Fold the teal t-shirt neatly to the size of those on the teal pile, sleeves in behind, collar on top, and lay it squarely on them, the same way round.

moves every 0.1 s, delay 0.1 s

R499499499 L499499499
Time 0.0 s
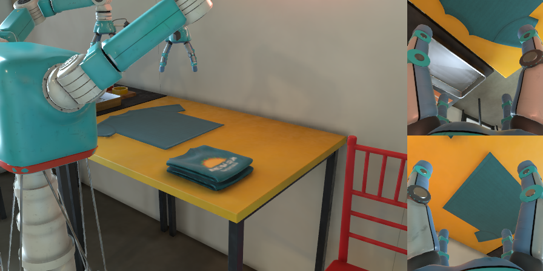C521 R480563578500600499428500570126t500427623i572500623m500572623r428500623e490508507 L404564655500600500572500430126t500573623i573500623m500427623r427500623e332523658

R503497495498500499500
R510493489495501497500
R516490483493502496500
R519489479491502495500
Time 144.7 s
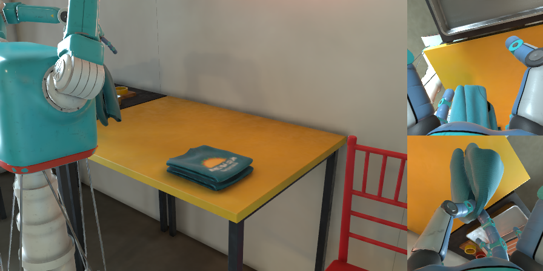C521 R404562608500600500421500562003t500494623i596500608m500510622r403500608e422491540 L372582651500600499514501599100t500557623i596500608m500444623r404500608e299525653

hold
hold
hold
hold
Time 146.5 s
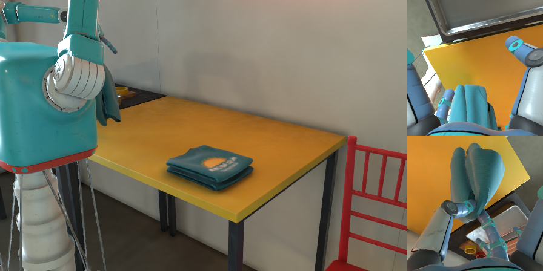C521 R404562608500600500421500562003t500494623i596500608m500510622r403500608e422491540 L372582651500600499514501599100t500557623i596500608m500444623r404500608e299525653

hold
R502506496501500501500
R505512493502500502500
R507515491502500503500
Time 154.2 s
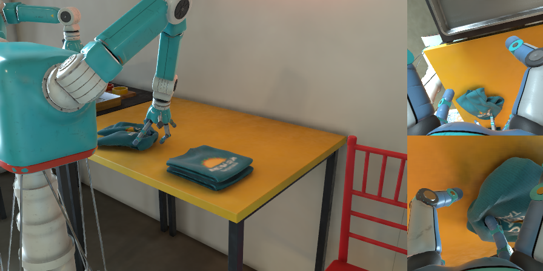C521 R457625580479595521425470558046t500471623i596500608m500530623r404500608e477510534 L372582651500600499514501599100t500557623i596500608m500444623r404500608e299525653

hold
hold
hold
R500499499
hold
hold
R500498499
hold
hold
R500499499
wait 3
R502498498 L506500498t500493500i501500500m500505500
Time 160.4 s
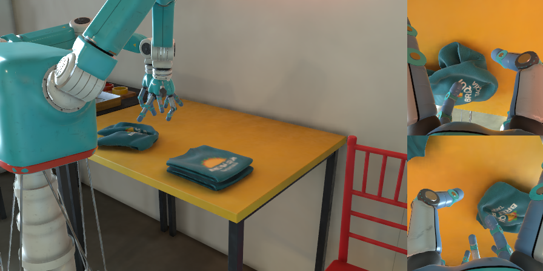C521 R466599561493600507422490562046t500471623i596500608m500530623r404500608e471490510 L455605604499600500594501533060t500537623i592500612m500463623r406500611e389541633

hold
hold
R499500496501500500500 L500500498499500502500t500496500m500505500
R498500493502499500500e504501493 L500502496499501504500t500488500m500512500
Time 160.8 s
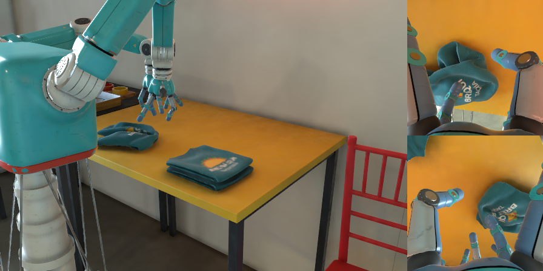C521 R466599561493599507422490562046t500471623i596500608m500530623r404500608e471490510 L455606604499600500594501533059t500536623i592500612m500463623r406500611e390541633

R498500490502499500500e508502489 L500504494498501505500t500496499i504500497m500506499r498500498
R497501488502499500500e509503487 L500505494498501506500t500498500i504500496m500503500
R497501486503499499500e509503485 L500505494498501507500t500499500m500501500
R497501485503499499500e510504483 L500506493497501507500t500494499i501500499m500507498r498500498
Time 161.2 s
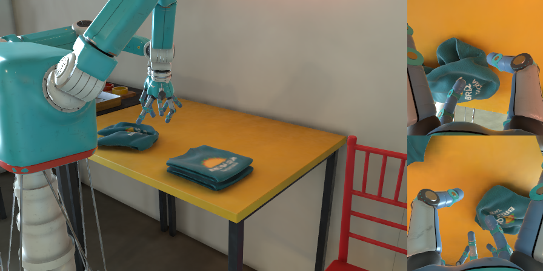C521 R465600558493599509421489560046t500471623i596500608m500530623r404500608e474491506 L455607602492600498594508532046t500530623i594500611m500471623r407500611e392543630

R497501485503499500500e511505482 L501506493497501508500t500497500i502500499m500503500r497500497
R497501486503498500500e511506483 L501507493497501508500m500503500
R497501487e511506483 L500506494497501507500t500496499i498500502m500506498r498500498
R497501487502499500500e509506484 L500505494497501506500t500499500i499500500m500501500r497500497
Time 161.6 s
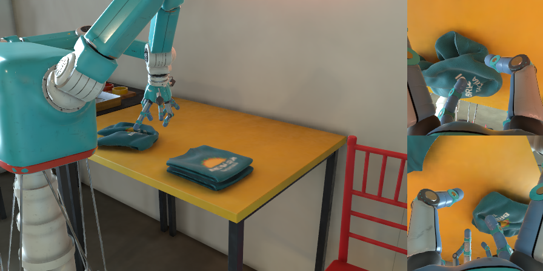C521 R463601552493599514420486558046t500471623i596500608m500530623r404500608e478493498 L455611600481598494593520530038t500526623i597500608m500474623r407500612e397548624

R497501489502499500500e507506486 L500504494498501506500t500496499i499500500m500505499r497500498
R498500492502499499500e506505489 L500503495499501505500t500500501i502500498m500499501r496500496
R499499495e504503494 L499504497t500496499i502500499m500505499r497500498
L499505499t500501501i503500497m500497501r497500498
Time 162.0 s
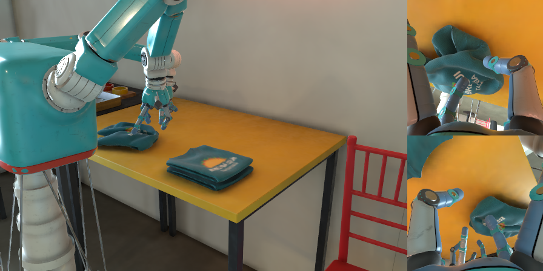C521 R462602547494598517419485556046t500471623i596500608m500530623r404500608e481495491 L455613597472595491591530528032t500523623i593500612m500478622r406500610e400552618

L498507499i503500497
L498509498
L499510499
L499510499t500501500
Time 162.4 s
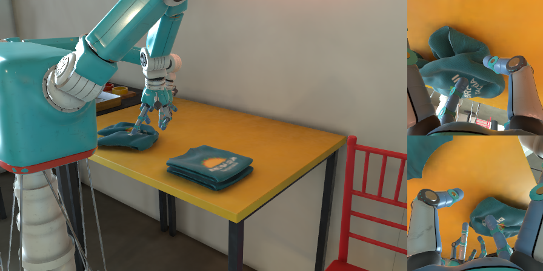C521 R462602547494598517419485556046t500471623i596500608m500530623r404500608e481495491 L455617597472595491591530528034t500524623i596500609m500476623r405500610e400554618

L499510498r498500498
L499509498
L499507499
L499506499
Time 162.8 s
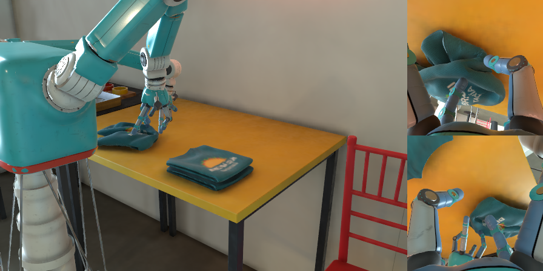C521 R462602547494598517419485556046t500471623i596500608m500530623r404500608e481495491 L454622597472595491591530528035t500525623i596500608m500476623r405500610e400556617

hold
hold
hold
hold
L498499499t500496500m500504500r499500499
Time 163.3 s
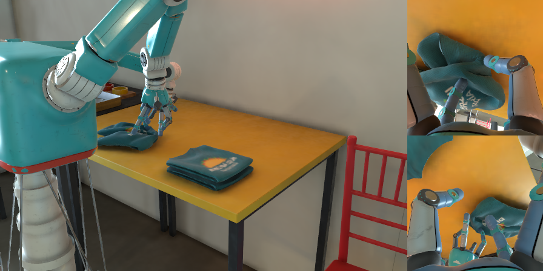C521 R462602547494598517419485556046t500471623i596500608m500530623r404500608e481495491 L454623596472596491591530528036t500525623i596500608m500476623r405500610e400557617

L497500499t500495500
L497500499t500495500m500504500
Lt500498499m500503499
L498499499t500495498i497500503m500508497r500500499
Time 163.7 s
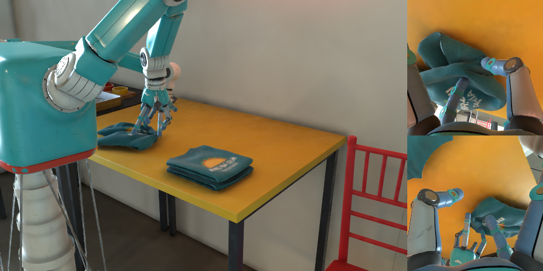C521 R462602547494598517419485556046t500471623i596500608m500530623r404500608e481495491 L453623596472596491591530528026t500520623i596500608m500480623r406500610e400557618

L497500498t500498500i500500501m500502500r498500498
L497500498t500496499i498500502m500505498r499500499
L497500499t500494498i497500503m500508497r501500501
Lt500493497i494500505m500510496r504500503
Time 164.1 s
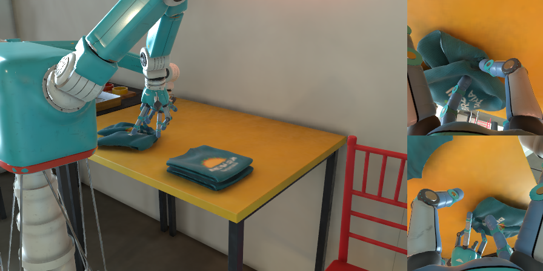C521 R462602547494598517419485556046t500471623i596500608m500530623r404500608e481495491 L452624596472596491591530528016t500515621i594500611m500486621r407500612e399557620

Lt500496498i493500505m500506498r505500504
Lt500499500m500501500r505500503
Lt500502502m500497502r503500502
Li497500502m500496503r501500500
Li498500501m500496502r501500500
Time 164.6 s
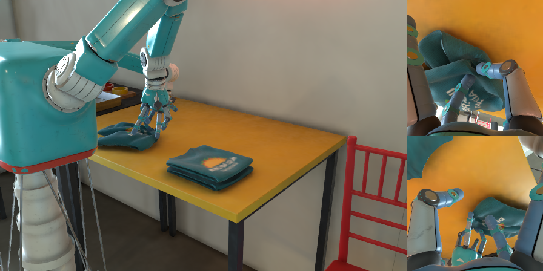C521 R462602547494598517419485556046t500471623i596500608m500530623r404500608e481495491 L452624596472596491591530528009t500512621i587500616m500490620r413500616e399557620

Lt500501501i501500499m500497502r499500499
Li503500498r497500498
Lt500497501i504500497m500503500r495500497
Li504500497m500503500r495500496
Lt500496500i504500497
Lt500496500i504500497m500503499
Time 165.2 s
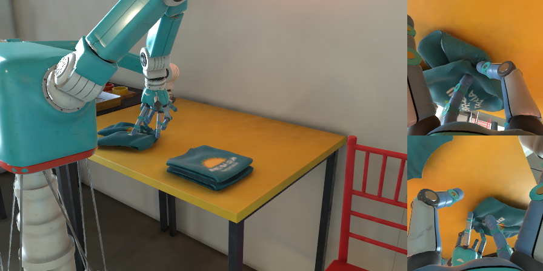C521 R462602547494598517419485556046t500471623i596500608m500530623r404500608e481495491 L452624596472596491591530528009t500511623i589500614m500489622r409500613e399557620

Lt500496500i504500497m500504499r496500497
Lt500495499i503500497r495500496
Li503500498m500504499
Li503500497m500504498
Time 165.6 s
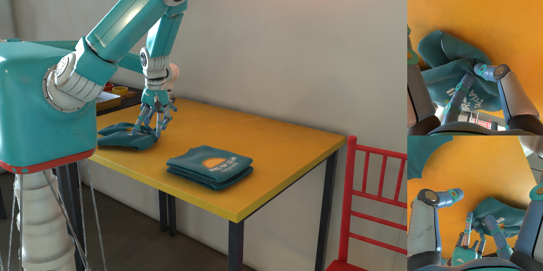C521 R462602547494598517419485556046t500471623i596500608m500530623r404500608e481495491 L452624596472596491591530528002t500506623i593500611m500491621r405500609e399557620

Lt500497499
Li502500498m500505498r499500499
Li502500498m500504498
Li502500498
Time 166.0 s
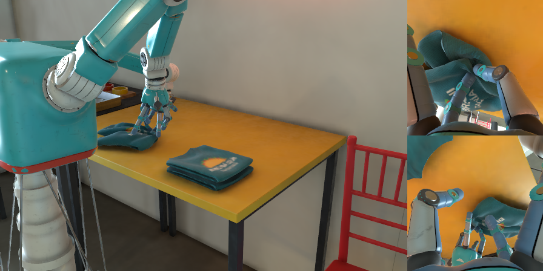C521 R462602547494598517419485556046t500471623i596500608m500530623r404500608e481495491 L452624596472596491591530528001t500506623i594500610m500492622r403500608e399557620

Li502500498m500505498
hold
Li502500498
hold
L500498499m500505497
Li502500498
hold
L499498500i502500498
hold
Li502500498
hold
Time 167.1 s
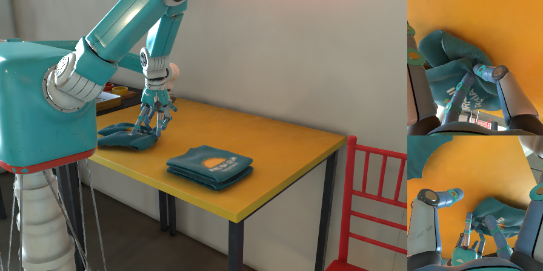C521 R462602547494598517419485556046t500471623i596500608m500530623r404500608e481495491 L452624596472596491591530528001t500506623i592500612m500492622r403500608e399557620

Li502500498
Li502500498
L500497501498502499500
L501496502497505498500i502500498
L501495504496508498500i502500498
L502494505495509497500i502500498
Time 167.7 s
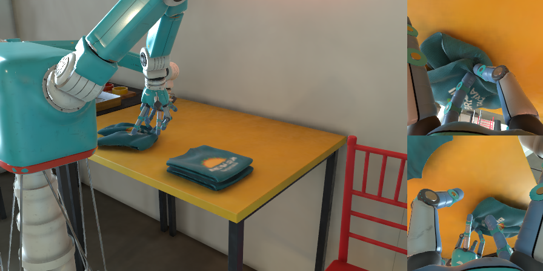C521 R462602547494598517419485556046t500471623i596500608m500530623r404500608e481495491 L453623597473596490594529520001t500506623i591500613m500492622r403500608e398557621

L502494506494510497500i502500498
L502493506493511497500i502500498
L503493506493511496500i502500498
L503493506494511496500i502500498
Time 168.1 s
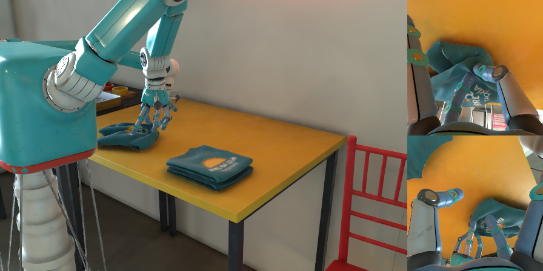C521 R462602547494598517419485556046t500471623i596500608m500530623r404500608e481495491 L454621599475596485596526505001t500506623i589500615m500492622r403500608e398557622

L502494505494510497500i502500498
L501494505494509497500i502500498
L501495505495508497500i502500498
L501495504497507498500i502500498
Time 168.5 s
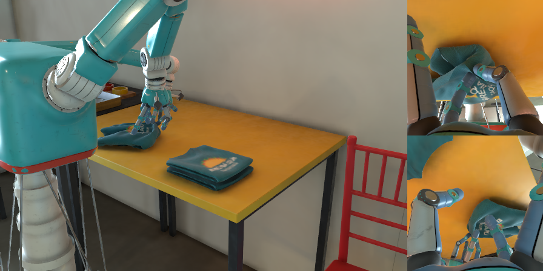C521 R462602547494598517419485556046t500471623i596500608m500530623r404500608e481495491 L455618602477595479597521487001t500506623i587500616m500492622r403500608e397557624

Li502500498
Li502500498
L500499500500500500500
Li502500498
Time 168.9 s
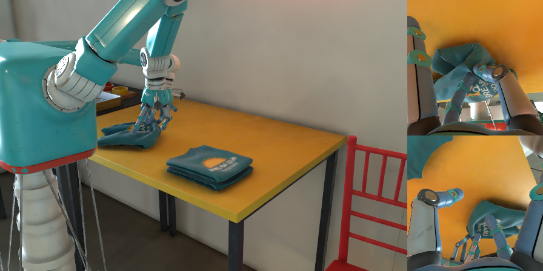C521 R462602547494598517419485556046t500471623i596500608m500530623r404500608e481495491 L456618602477595479597520484001t500506623i585500618m500492621r403500608e397557624

hold
L499498499i502500499
Lr505500504
hold
Lr505500504
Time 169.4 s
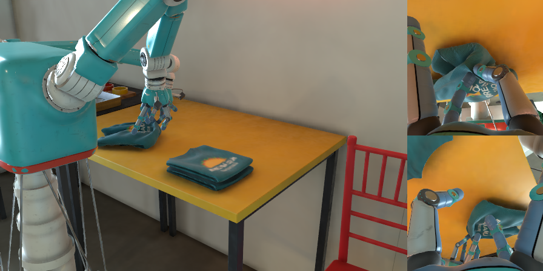C521 R462602547494598517419485556046t500471623i596500608m500530623r404500608e481495491 L456618602477595479597520484001t500506623i585500617m500492621r406500610e397557624

Li502500499r505500504
Lr505500504
Li502500498r505500504
Lr505500504
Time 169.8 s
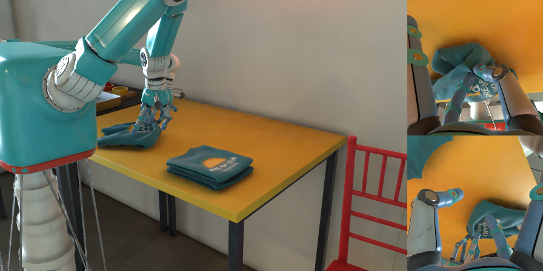C521 R462602547494598517419485556046t500471623i596500608m500530623r404500608e481495491 L456618602477595479597520484001t500506623i586500616m500492621r411500614e397557624

Lr506500504
Li502500498r506500503
Li503500497r506500503
Li504500497r506500503
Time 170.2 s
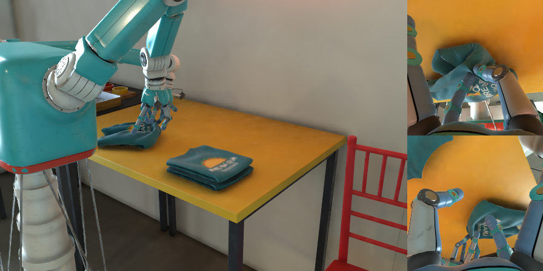C521 R462602547494598517419485556046t500471623i596500608m500530623r404500608e481495491 L456618602477595479597520484001t500506623i588500614m500492621r419500619e397557624

Li505500496r506500503
Li505500496r506500503
R499499500t500504500m500496500 Li505500496r506500503
R498502503501500501500 Li504500496r506500503
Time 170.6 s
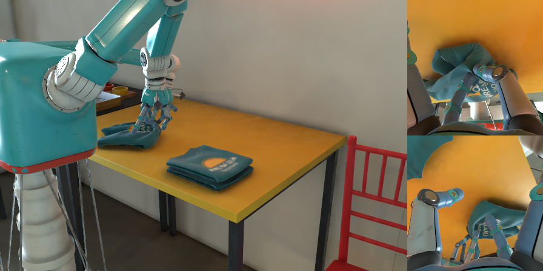C521 R462602547494598517419485556044t500472623i596500608m500529623r404500608e481495491 L456618602477595479597520484001t500506623i594500610m500492621r425500622e397557624

R496504506502500502500t500504500m500496500e507508505 Lr506500502
R495506508502501503500t500501500m500499500e512513505
R494507510502501504500t500504499i499500501m500494498r502500502e514515506 L500499499r503500501
R493508511503500504500t500502500i500500499m500497500r501500500e513516508 Li501500499r503500501
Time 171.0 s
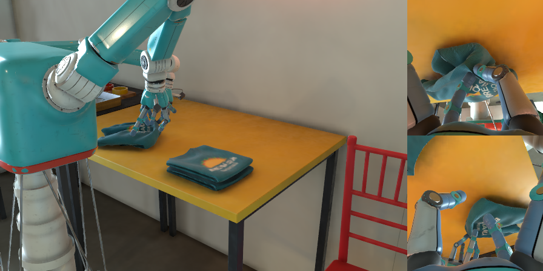C521 R460605551490598519420481557036t500475623i596500609m500525623r404500609e485500494 L456618602477595479597520484001t500506623i594500609m500492621r431500624e397557624

R493508512503500504500t500502499i499500500m500496499e513517509
R493509513503501504500t500499501i501500499m500502501e512517511
R493509514503501504500t500502499i501500499m500497499e509515513
R492509514503500504500t500499501i503500497m500501501r497500497e509515512 Lr501500500
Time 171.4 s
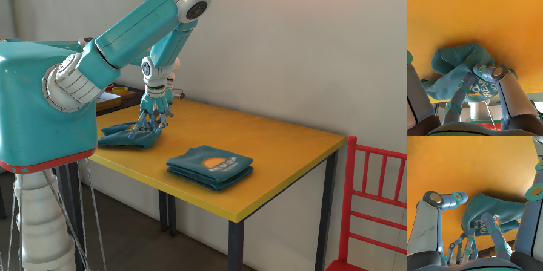C521 R458609557485596524422474556033t500477623i594500611m500523622r408500612e490507498 L456618602477595479597520484001t500506623i594500609m500492621r433500625e397557624

R492509513503500504500t500503499i502500498m500495499r497500497e510517510
R493508511503500504500t500506498i499500500m500491497r499500499 Lr501500500
R494507510503501503500t500499501i503500497m500501501r497500497 Lr502500500
R495506509502501502500i503500497e504510509
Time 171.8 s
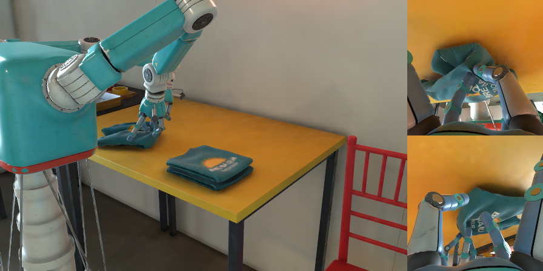C521 R455613562480594528423467555023t500481622i591500613m500517621r409500613e493512503 L456618602477595479597520484001t500506623i594500609m500492621r434500625e397557624

R496504507502500502500i504500497m500506502r496500497e505511505 Lr502500500
R498502503 Lr502500500
Lr502500500
R499498500500500500500i503500497r497500497 Lr502500500
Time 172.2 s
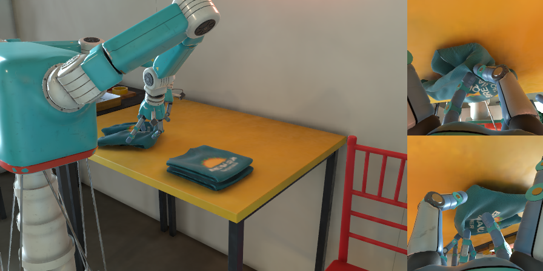C521 R454615564478593529424465555033t500477623i593500611m500523623r407500611e495515504 L456618602477595479597520484001t500506623i594500609m500492621r437500625e397557624

Ri503500497r497500497 Lr502500500
Lr502500500
R499500500i502500498r498500498e503505499 Lr502500500
R498504502e511521497 Lr502500500
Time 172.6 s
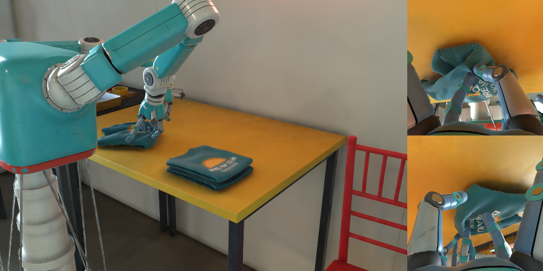C521 R454615564478593529424465555033t500477624i594500611m500523623r406500611e495515504 L456618602477595479597520484001t500506623i594500609m500492621r439500625e397557624

R499508505e519536493 Lr502500500
R499510507i502500498r498500498e520545493 Lr502500500
R500510507e517545493 Lr502500500
R499510507r498500498e512539497 Lr502500500
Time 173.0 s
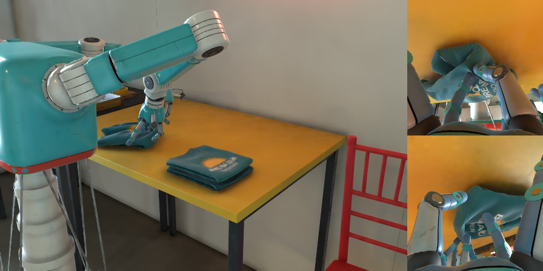C521 R453619567478593529424465555033t500477624i592500612m500523623r408500612e502533501 L456618602477595479597520484001t500506623i594500609m500492621r442500625e397557624

R499509506i502500498r498500498e507531500 Lr502500500
R499508504e504521501 Lr502500500
R499506502i504500496r498500498e502514501 Lr502500500
R499504501e502509500 Lr502500500
